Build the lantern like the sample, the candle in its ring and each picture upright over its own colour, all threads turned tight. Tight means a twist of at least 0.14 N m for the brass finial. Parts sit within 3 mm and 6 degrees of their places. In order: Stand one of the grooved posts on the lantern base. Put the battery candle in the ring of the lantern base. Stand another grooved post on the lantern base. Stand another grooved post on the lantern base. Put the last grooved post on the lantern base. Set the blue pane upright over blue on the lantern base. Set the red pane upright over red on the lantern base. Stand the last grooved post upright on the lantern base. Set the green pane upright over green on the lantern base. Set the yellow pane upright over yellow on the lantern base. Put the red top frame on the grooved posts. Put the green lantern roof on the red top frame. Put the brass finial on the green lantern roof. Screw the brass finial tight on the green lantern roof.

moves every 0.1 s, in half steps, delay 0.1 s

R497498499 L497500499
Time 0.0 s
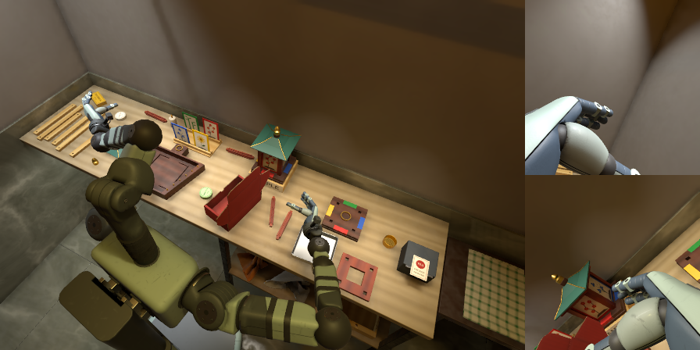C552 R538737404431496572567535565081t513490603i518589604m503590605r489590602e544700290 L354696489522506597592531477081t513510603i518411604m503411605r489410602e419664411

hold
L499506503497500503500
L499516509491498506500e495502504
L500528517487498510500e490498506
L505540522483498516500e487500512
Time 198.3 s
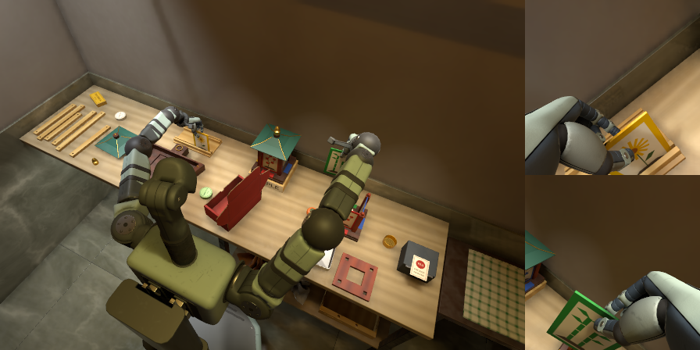C552 R573693422479597514545497589000t513531604i514543605m505537559r492534553e535651329 L434769519522597486455497411008t512475604i513446606m506464562r492466555e397706435

Lt500495500i501506500
Li501506500
Lt500495500i501506500
Lt500495500i500505499
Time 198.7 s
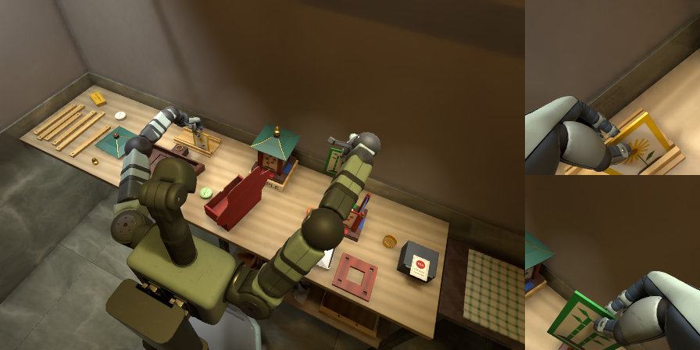C552 R573693422479597514545497589000t513531604i514543605m505537559r492534553e535651329 L434769519522597486455497411000t513470605i514453606m506464562r492466555e397706435

L500494496t500496500i500503499
L500478496t500497499i500504499m500500499r500500499
L499460496m500500498r500500498
L500446496
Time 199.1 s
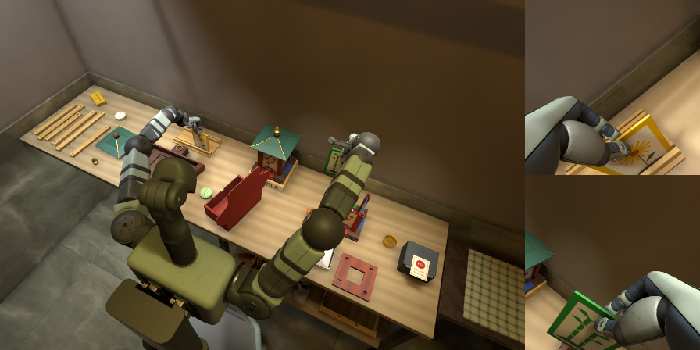C552 R573693422479597514545497589000t513531604i514543605m505537559r492534553e535651329 L434768519522597486455497410000t512469605i514457606m506464562r492466555e397705435

L503438492500502500500m500500498
L509434485501506502500
L519434473501512502500
L539440452503522501500
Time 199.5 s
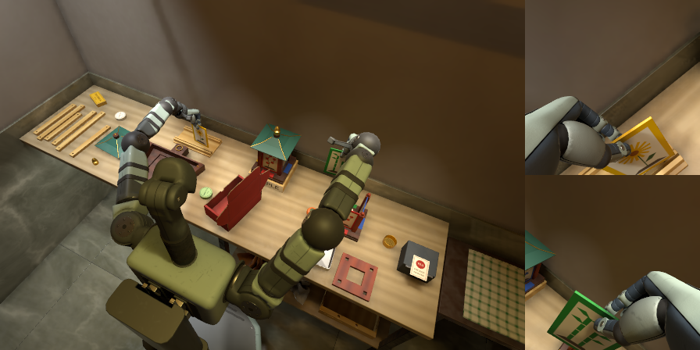C552 R573693422479597514545497589000t513531604i514543605m505537559r492534553e535651329 L434755518521597486454497411000t512469605i514456606m506464560r492466553e397697433

L557448432504530500500e484454483
L562452423504534500500e486460482
L564452423504536500500e493464483
L564452424503536501500
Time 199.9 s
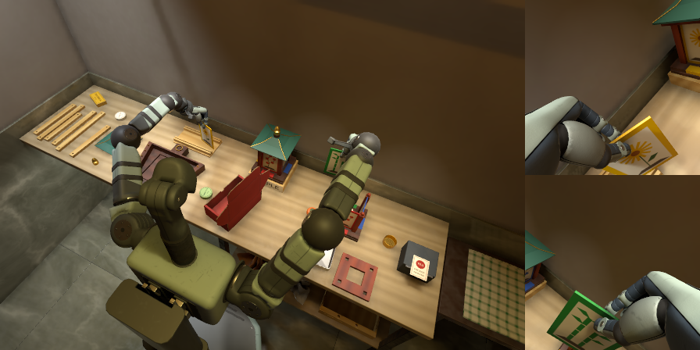C552 R573693422479597514545497589000t513531604i514543605m505537559r492534553e535651329 L447742503517597484434499425000t512469605i514456606m506464559r492466553e392684428

L566452424503536501500
L564452423505536502500
L564452423504536500500
L561454426503534501500
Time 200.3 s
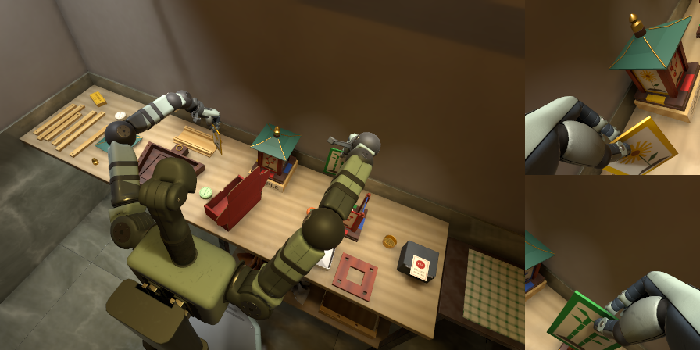C552 R573693422479597514545497589000t513531604i514543605m505537559r492534553e535651329 L459733489511598484418500443000t512469605i514456606m506464559r492466553e393678424

L556458430503532501500
L542468449503524501500
L526478468502514499500
L510490483
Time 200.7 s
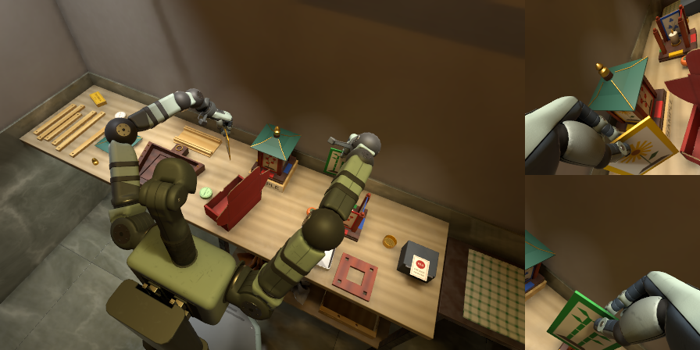C552 R573693422479597514545497589000t513531604i514543605m505537559r492534553e535651329 L471725475507599484407500464000t512469605i514456606m506464559r492466553e397672421

hold
L497498499500500500500
R499498496
hold
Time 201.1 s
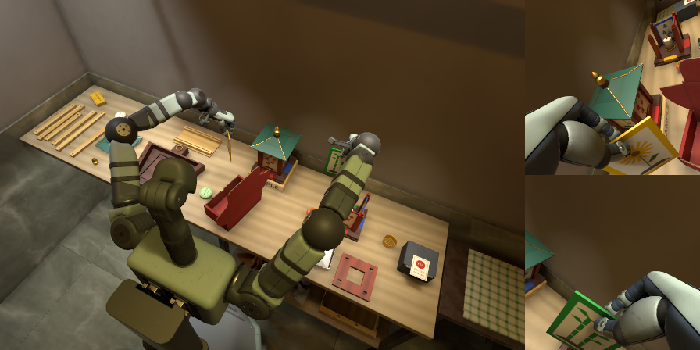C552 R573693422479597514545497589000t513531604i514543605m505537559r492534553e535651329 L473723473507598484406501466000t512469605i514456606m506464559r492466553e397671421

R500490496e502494506 L499490498e502498506
R499476496e502480506 L499476498e502484506
R497460499e502468506 L499462496e505468502
R497450497e501462508 L497452497e506460500
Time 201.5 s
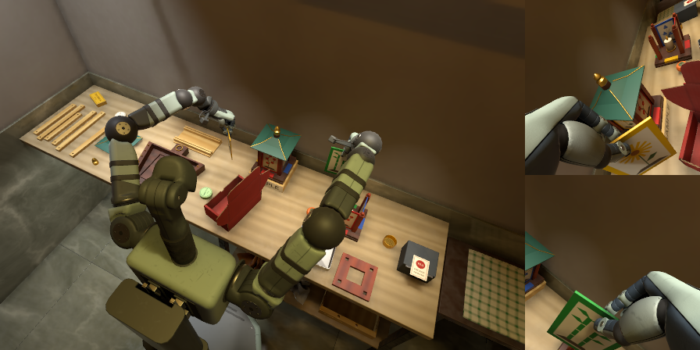C552 R573690422479597514545497589000t513531604i514543605m505537559r492534553e535647329 L473720473507598484406501466000t512469605i514456606m506464559r492466553e397667421

R499448496e501462508 L499448496e506458500
R499456496e502462506 L499454496e507460501
R499460498e502462506 L499460498e505462502
R499460498e502462506 L499460498e506462504
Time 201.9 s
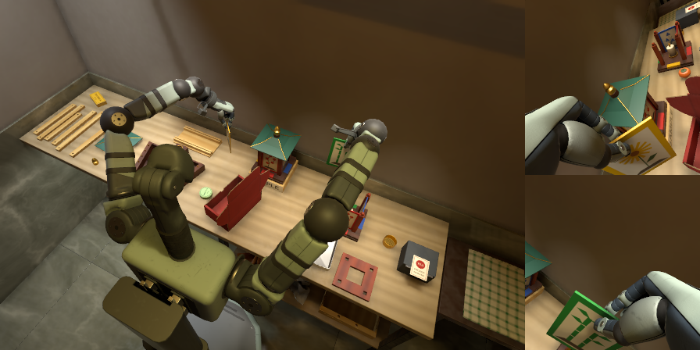C552 R573680422479597514545497589000t513531604i514543605m505537559r492534553e535640329 L473710473506598484406501466000t512469605i514456606m506464559r492466553e397660420

R499460498e502462506 L499460498e505462502
R499460496e502462506 L499460496e503464503
R499466496e504464505 L499466496e502466506
R499480496e504472505 L499480496e502476506
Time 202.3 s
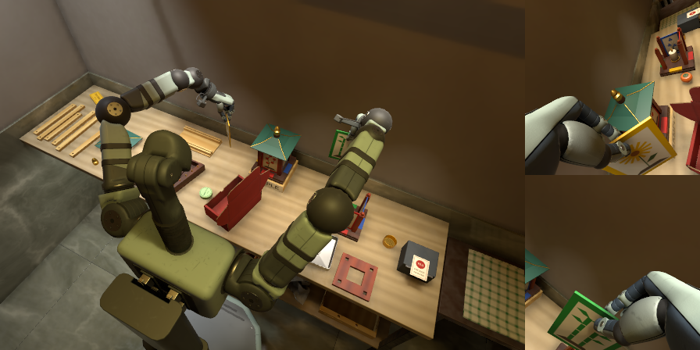C552 R573672422479597514545497589000t513531604i514543605m505537559r492534553e535631329 L473702473506598484406501466000t512469605i514456606m506464559r492466553e397651421

hold
hold
hold
R497496499 L499496498
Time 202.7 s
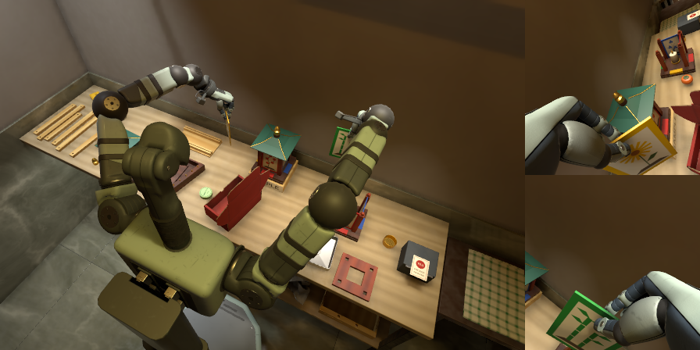C552 R573670422479597514545497589000t513531604i514543605m505537559r492534553e535627329 L473700473506598484406501466000t512469605i514456606m506464559r492466553e397648421

hold
R501504497 L504496494
R509518501 L513498488502500499500
R522540506499502498500 L531498481
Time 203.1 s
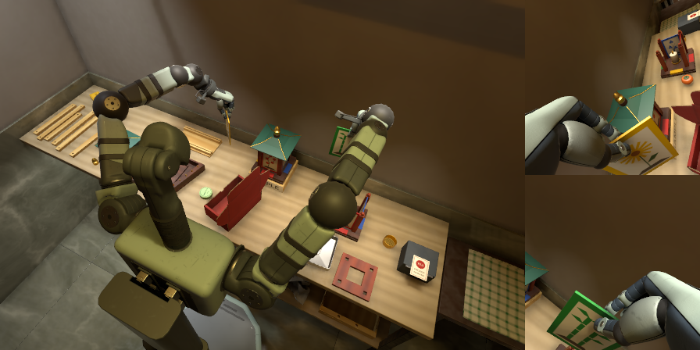C552 R574670422480597514545497589000t513531604i514543605m505537559r492534553e536627329 L474699473507599484406501466000t512469605i514456606m506464559r492466553e398648421

R537566511499504496500 L552496473504500500500
R546584514499506496500 L564496466506498500500
R549590515499506496500 L569496462506498500500
R547590515499504496500 L556496467
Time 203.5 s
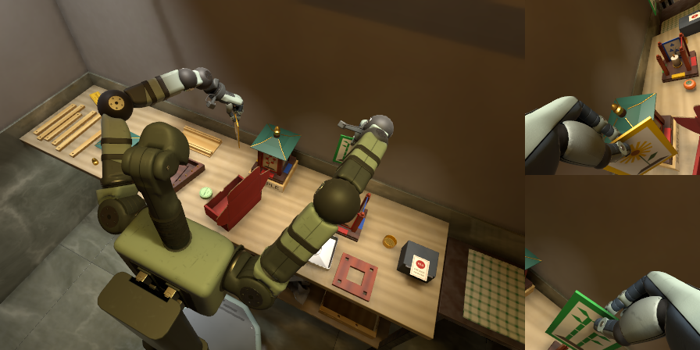C552 R581683425482597513548497588000t513531604i514543605m505537559r492534553e540631334 L483699468507599487406502466000t512469605i514456606m506464559r492466553e402646420

R547590515500504496500 L536498477504500499500
R545590516500506496500 L516498487
R543590517499506496500
R543588517499504496500 L497496499
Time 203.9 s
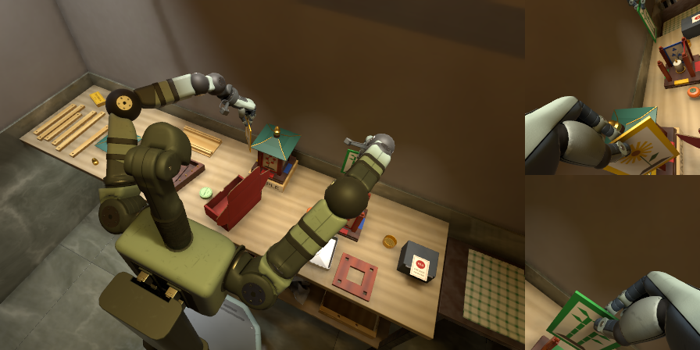C552 R592704429485598513551496586000t513531604i514543605m505537559r492534553e547640342 L493699463507599490406503466000t512469605i514456606m506464559r492466553e407645420

R543586515499504496500 L497498499
R537572511500504496500
R525548507501504497500
R510522503
